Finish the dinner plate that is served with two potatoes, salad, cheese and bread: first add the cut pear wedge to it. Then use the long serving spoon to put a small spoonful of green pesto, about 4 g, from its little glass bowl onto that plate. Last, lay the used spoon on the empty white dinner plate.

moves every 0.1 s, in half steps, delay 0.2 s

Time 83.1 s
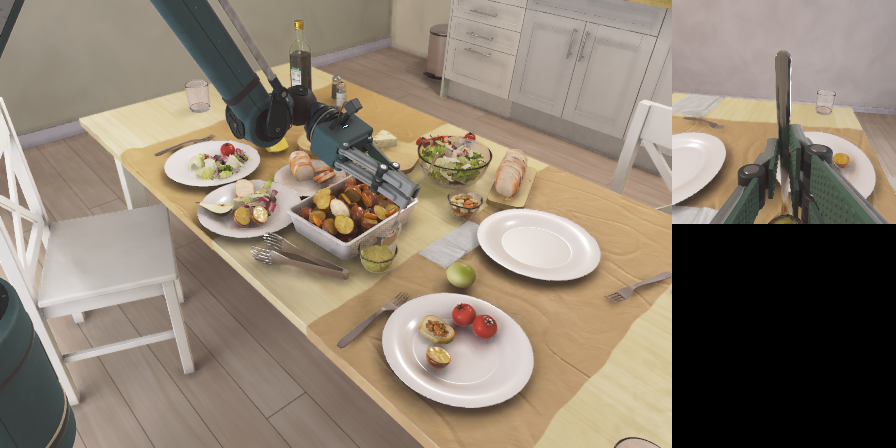C535 R538631469571529436433499425012e414490459

R500526500501500504500
R502528499504500507500
R505528496507500510500
R509528495511500515500
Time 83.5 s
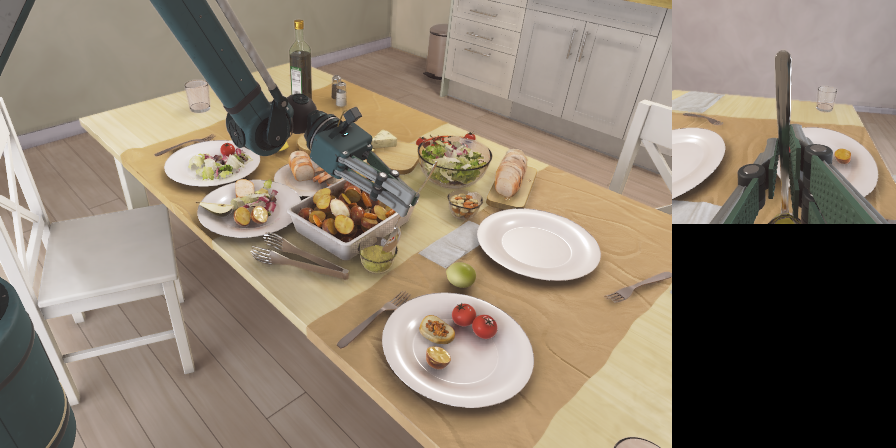C535 R538637468571530436434498425012e417492461

R512526492515500520500
R513524489516500524500
R515524489516498524500
R516524491516498524500
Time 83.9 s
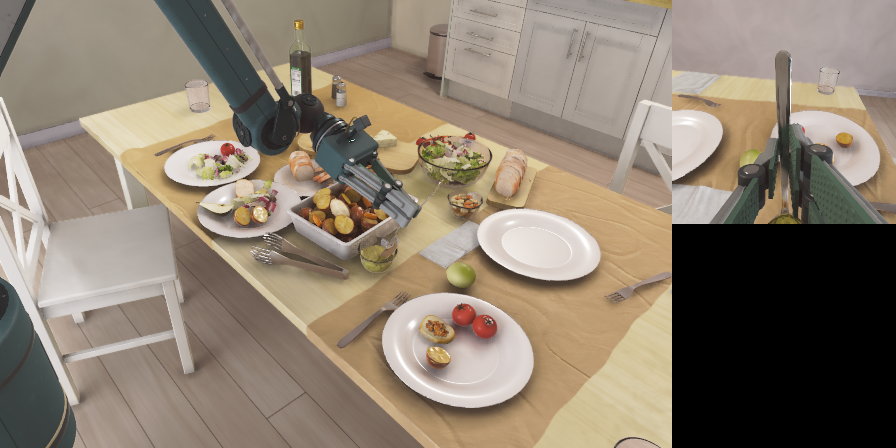C535 R540643467566544439433497426012e417490456

R515522489518498524500
R513520489518498524500
R515522489516498522500
R516522491516500522500
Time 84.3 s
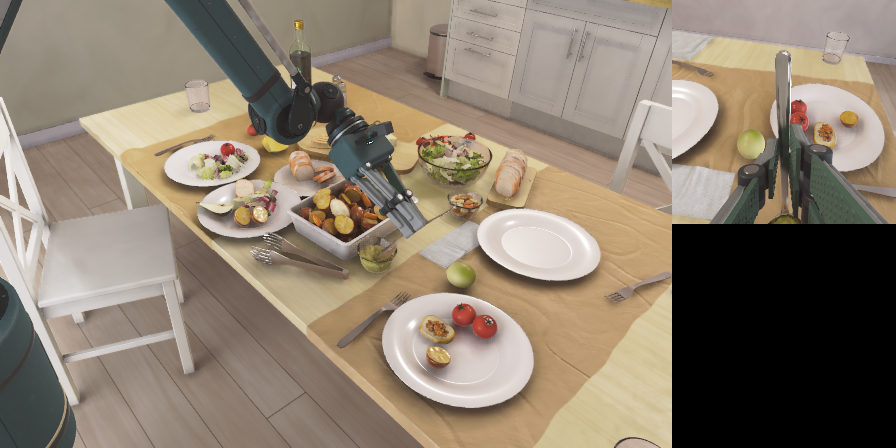C535 R543648464556563446434495425012e417486448

R514522491516500522500
R513522489518500524500
R514520491517498522500
R513520489516498522500
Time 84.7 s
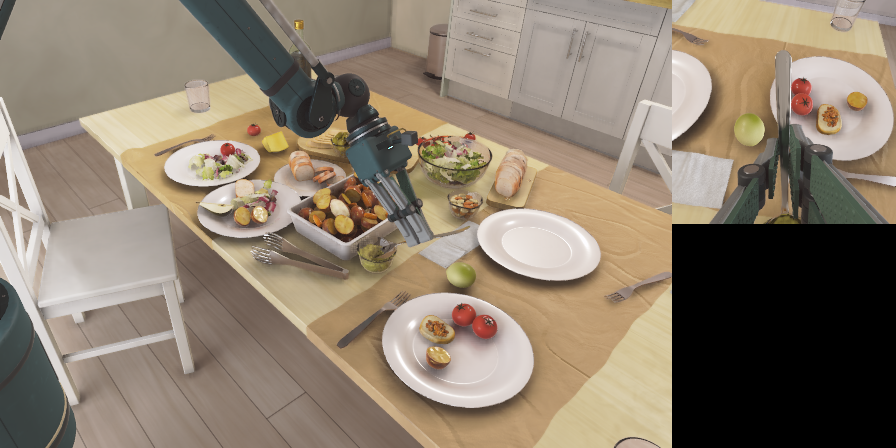C535 R547653462544578455435492424012e419486442

R514520491516500522500
R514518491516500524500
R512512492516500522500
R512508492515500520500
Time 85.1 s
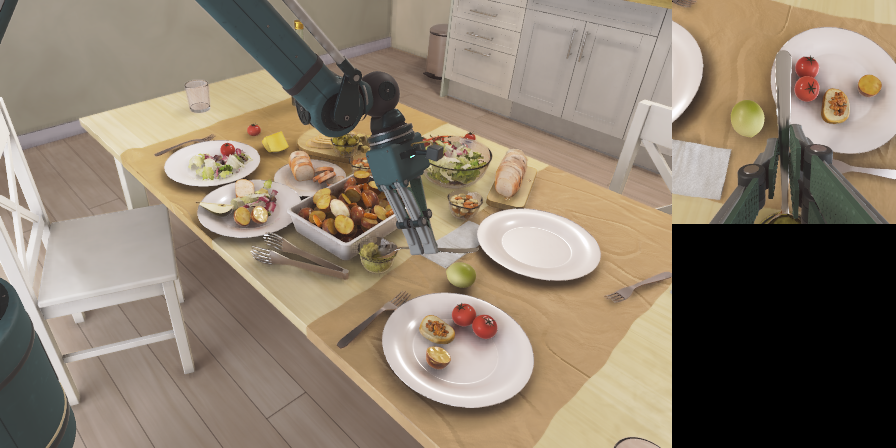C535 R550658460529589466437491423012e424487437

R513502489515500520500
R517496488515500520500
R517490488516500522500
R515490489516500522500
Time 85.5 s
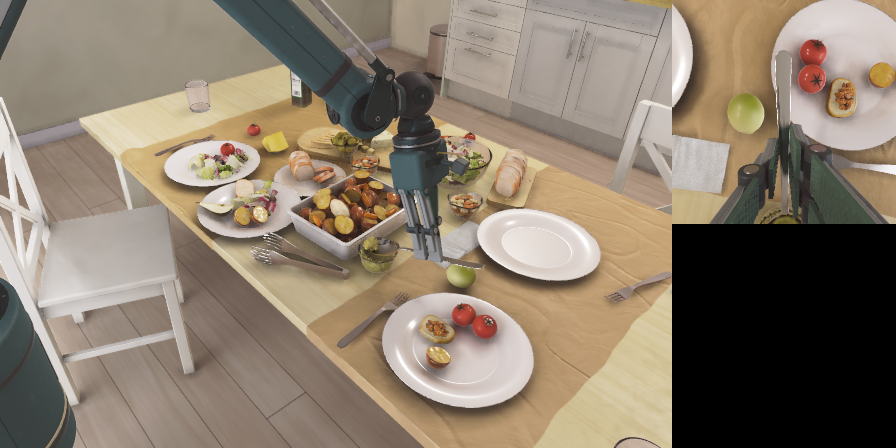C535 R552659458514596477438490422012e429489432

R514490491516500522500
R511492494514500519500
R505494496511500515500
R501496497507500510500
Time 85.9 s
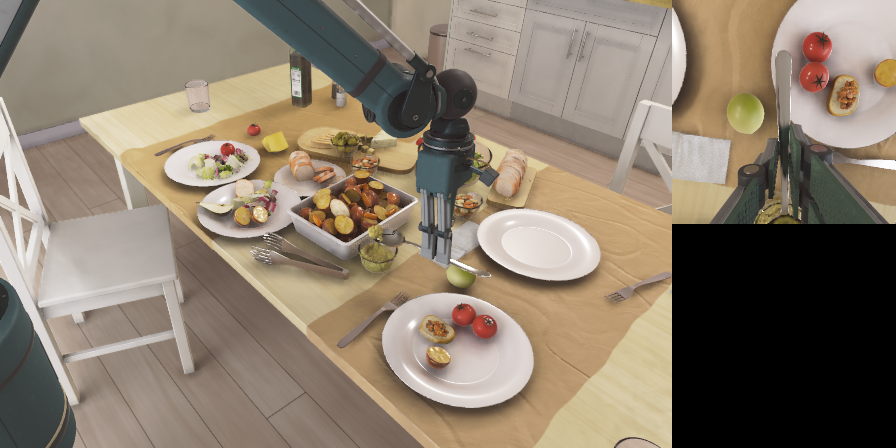C535 R556657456497599489440489421012e435493427

R502498499504500505500
hold
R500500500
hold
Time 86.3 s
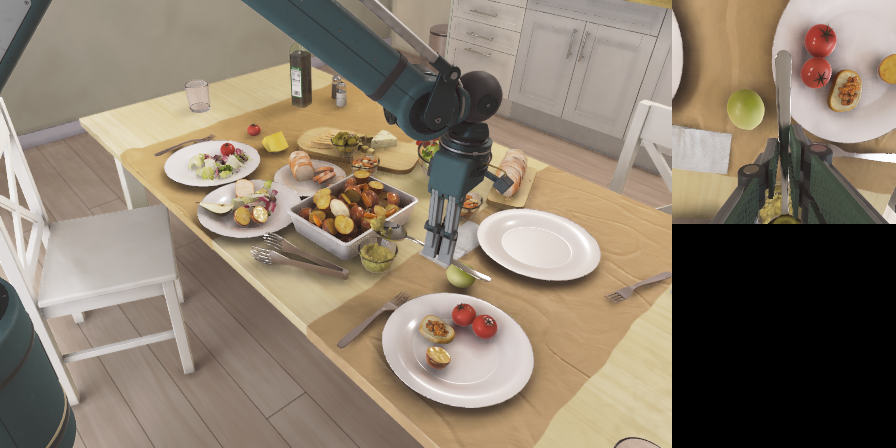C535 R556656455491599494441490420012e437494426

hold
R500500500501500502500
hold
R498498501
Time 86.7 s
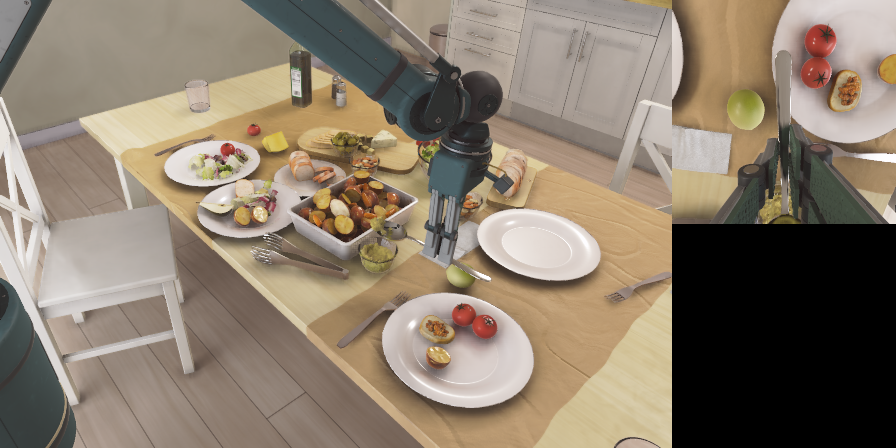C535 R556656455491599493441490420012e437494426

R493496504
R488496510501500502500
R478494522503500503500
R466490532504500505500
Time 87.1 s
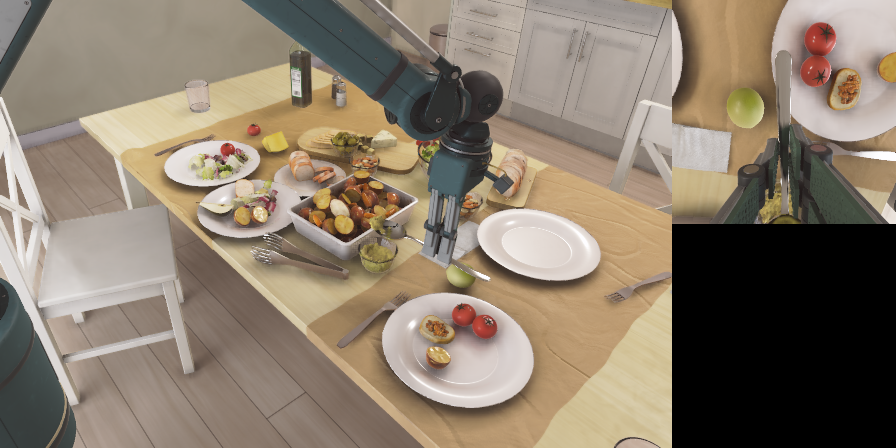C535 R555656456491599494441489420012e436493426

R456486541
R450484547501498502500
R440482555497498499500
R436482562496498495500
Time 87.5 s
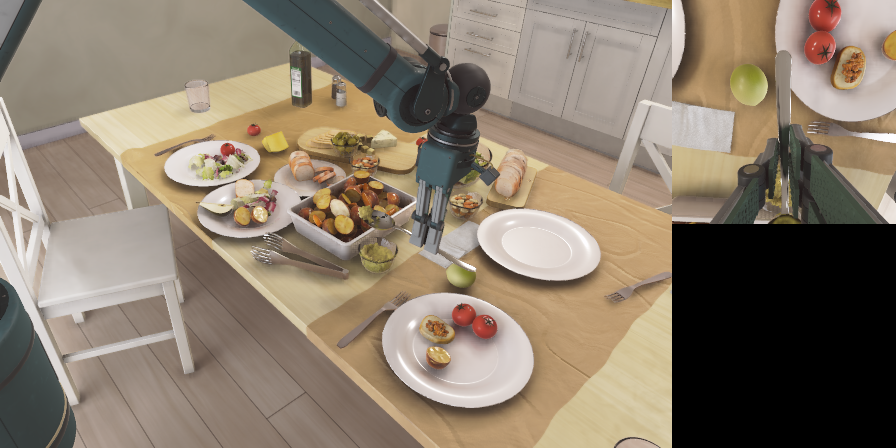C535 R547653464489599495441489420012e431490429

R431482568495498491500
R430482569495496491500
R428482569495496491500
R428482569495498491500
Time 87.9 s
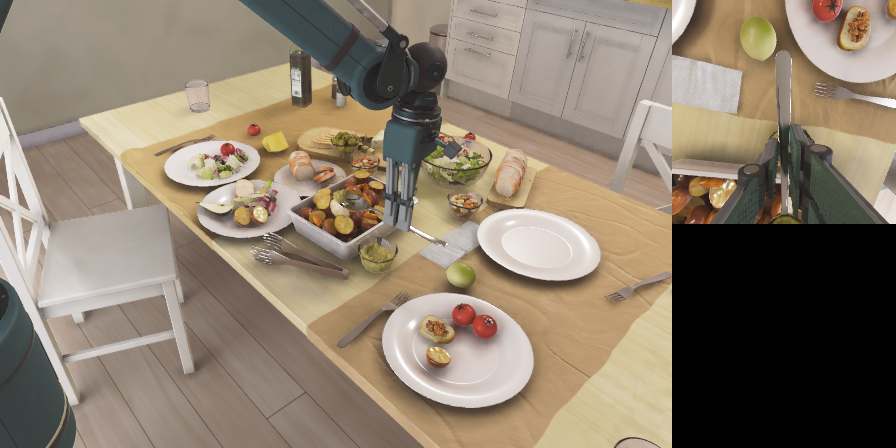C535 R533650479495599490442489419012e418483435

R428480569492498488500
R431476566490498482500
R437476558486498477500
R444476547485498473500
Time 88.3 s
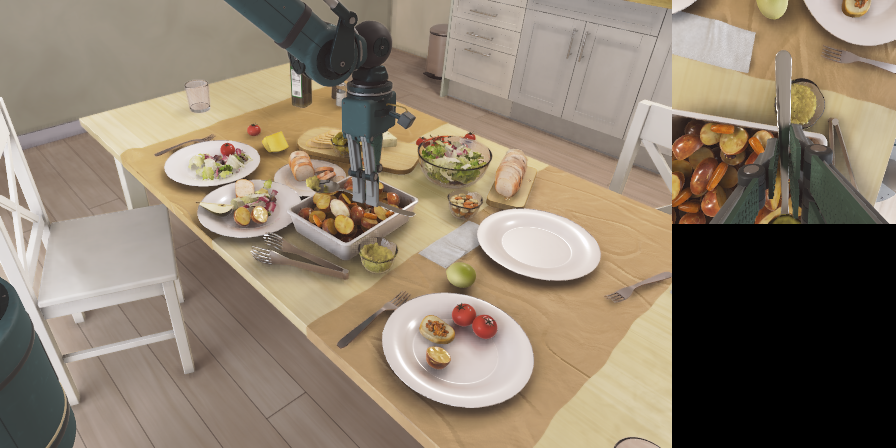C535 R518645495506598483443490419012e405478441

R454478540483498472500
R457480535483500472500
R458484532482502470500
R457486530482500470500
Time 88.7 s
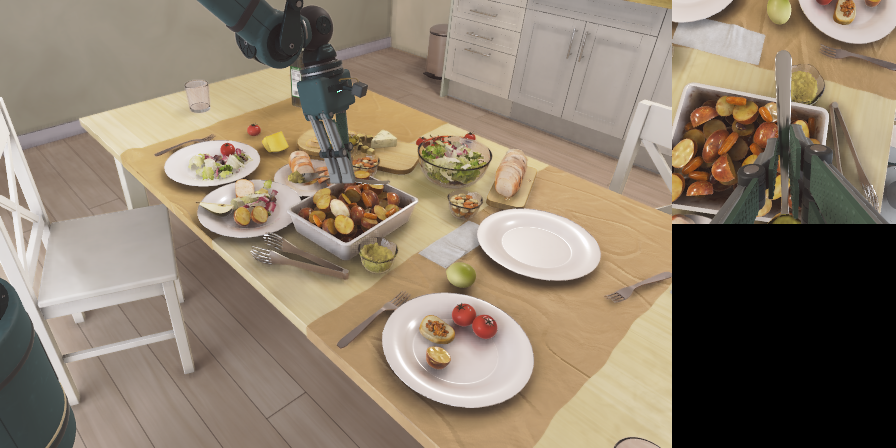C535 R506640505527592471442491419012e393475447

R457490530480500471500
R457492530480502471500
R457496530480502471500
R458502526480502471500
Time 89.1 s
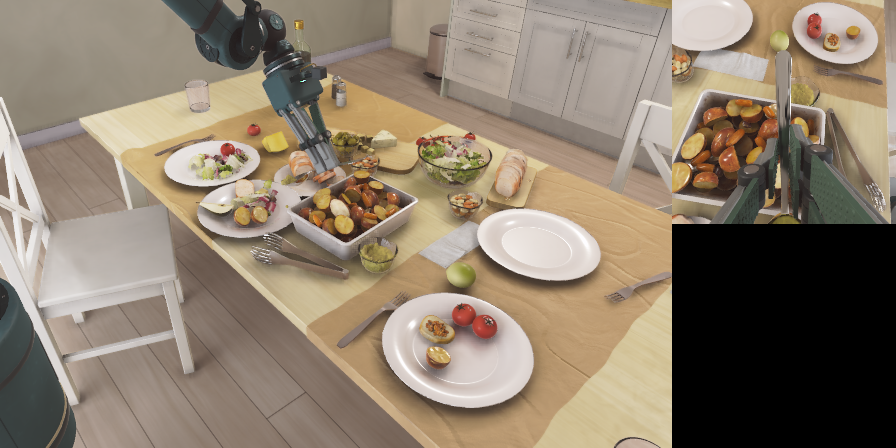C535 R497637513548577458440494420012e388476457

R460508525480500471500
R462510525480502471500
R462512525480502471500
R463514522481502473500
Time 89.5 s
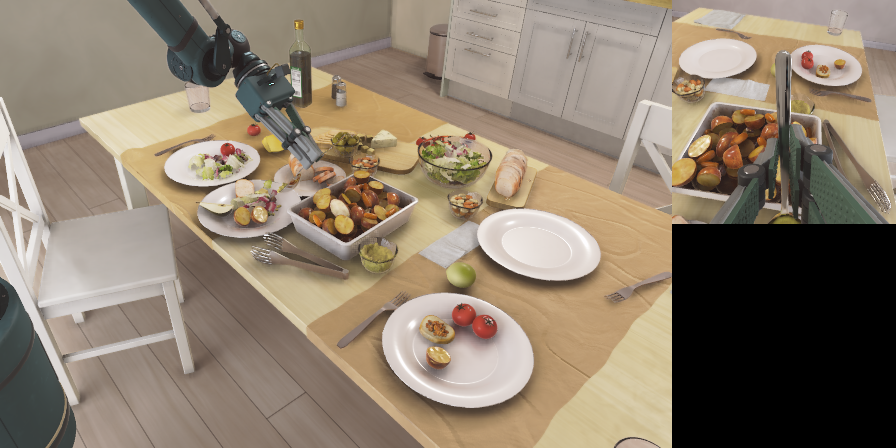C535 R488638519564556448439496421012e386484473

R466508519483504474500
R468502519486504475500
R469496520484504478500
R469494520484502478500
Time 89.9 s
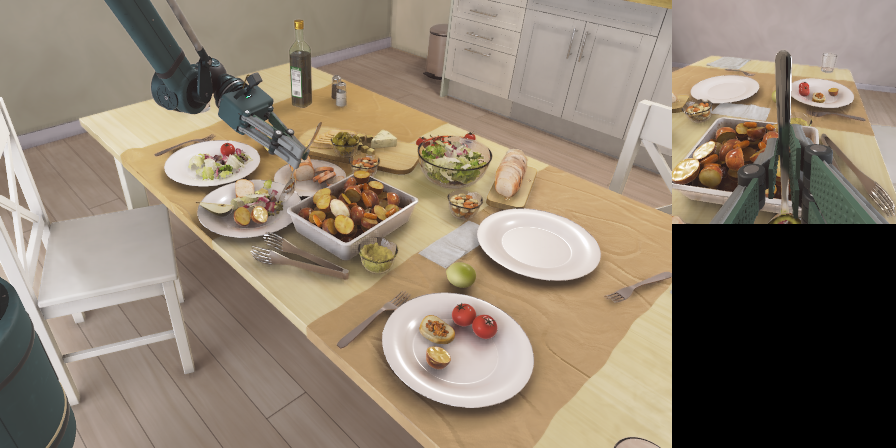C535 R480639524574533442438499421012e385495489

R470498518487502479500
R473498515488502481500
R482500510491502486500
R492500507495502491500
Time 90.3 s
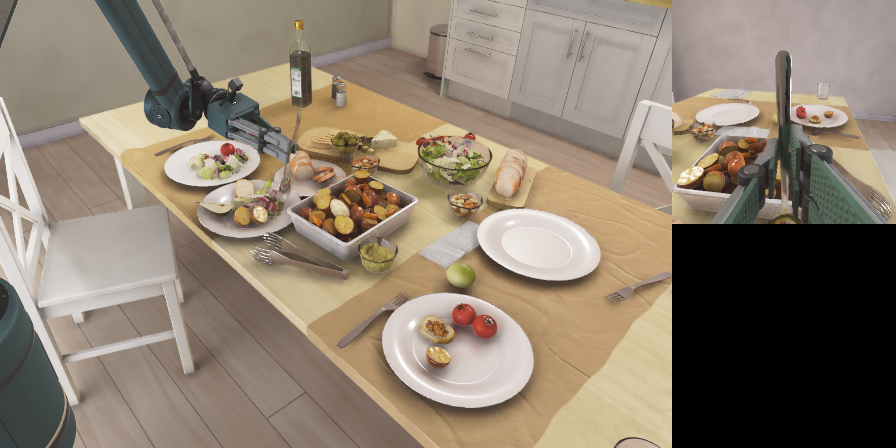C535 R473638529578514439438501421012e383504500

R497500503
hold
hold
hold
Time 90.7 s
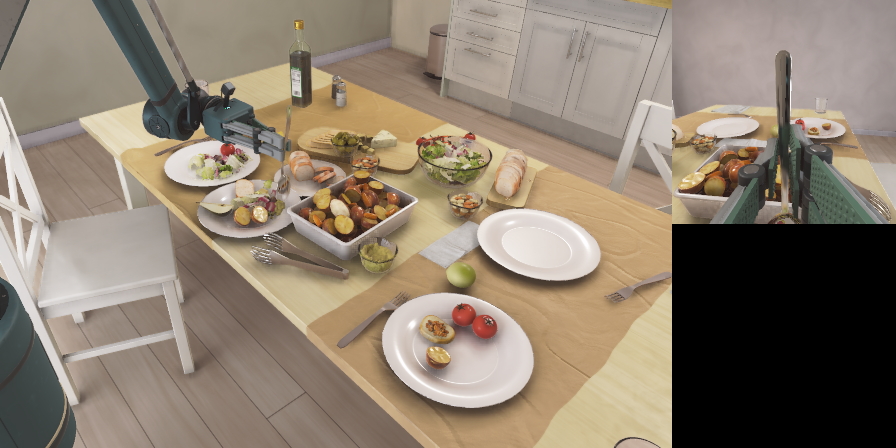C535 R471638530578508438437501422012e383507503

R504490499
R510480497501500504500
R518462492504500507500
R525448488507498510500
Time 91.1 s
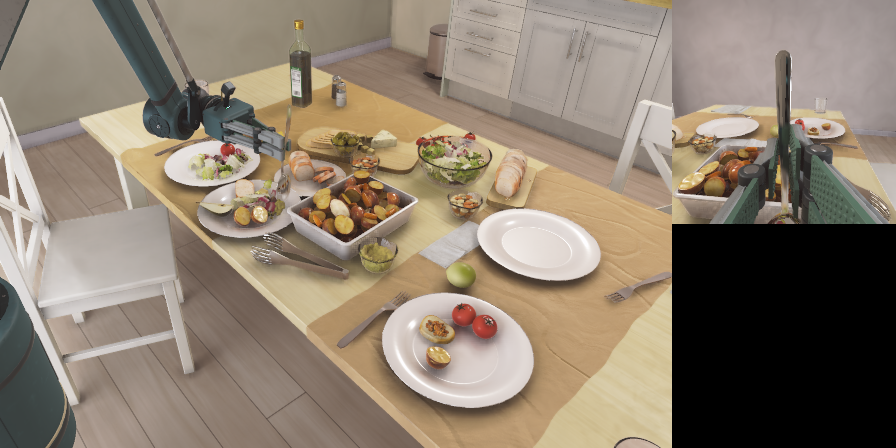C535 R472637530578508438437501422012e383505501

R535440485509498514500
R549440482509498516500
R569448478510498518500
R586460473512498519500
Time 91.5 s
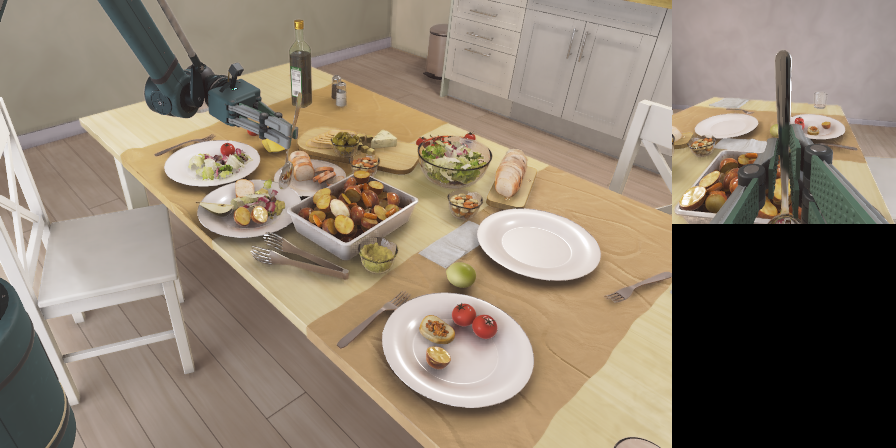C535 R478625527575520438436500423012e382491485

R598472471515498520500
R602482472515498520500
R606494470514498519500
R606500470514496519500
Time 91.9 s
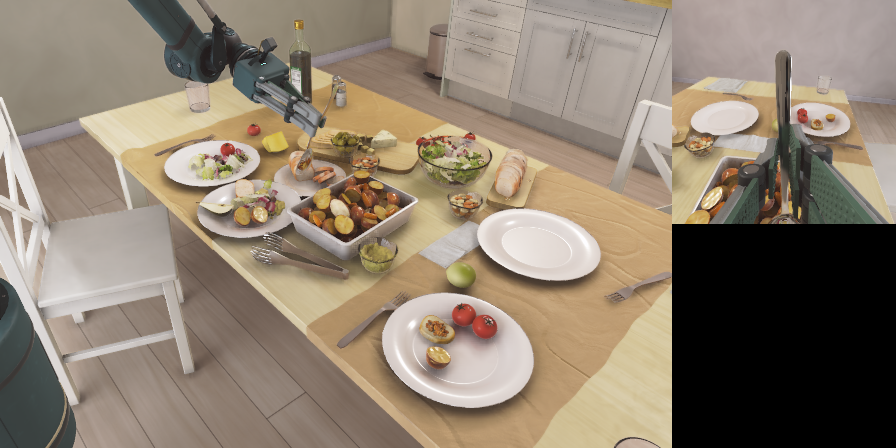C535 R497617520569539440435497424012e387482469

R604506471514498519500
R604512471514498517500
R607518472514498517500
R604518471514500517500
